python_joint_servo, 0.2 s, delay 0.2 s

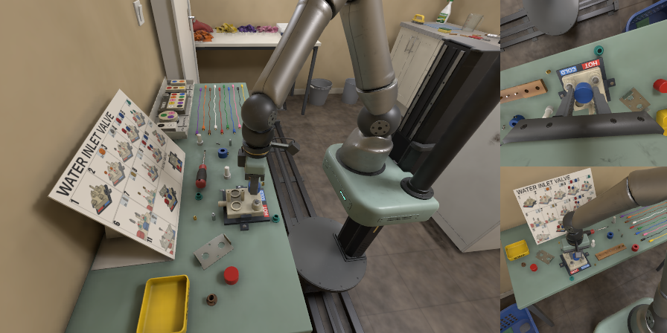R joints 26 24 51 122 -27 45 -126, 433 123 914, 1 0 -100, 20 98 0, 33. Torso joints 481. Base. Camera 515 555 1379, -11 -73 -67, -99 13 3
arm.servo_j([0.449, 0.425, 0.887, 2.131, -0.472, 0.785, -2.206])
arm.gripper.move(0.033)
torso.move(0.481)
base.move(0.000, 0.000, 0.000)

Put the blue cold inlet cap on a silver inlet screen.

arm.servo_j([0.544, 0.441, 0.911, 2.182, -0.524, 0.751, -2.416])
arm.gripper.move(0.027)
